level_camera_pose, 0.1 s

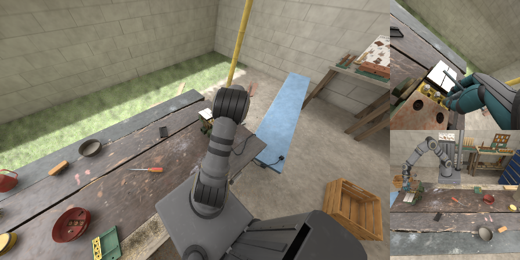R 147 595 595, 0 100 -2, -37 2 93, 4, tips 13 31 104, 20 48 105, 6 48 105. Base. Head -38 52. Camera 1559, 0 78 62, 100 0 0
R537649399500600498463502593004t500500500i500500500m500500500 B500500500 E500500

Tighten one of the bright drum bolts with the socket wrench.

R537645398500600496474504596000t500507498i499496499m500496498
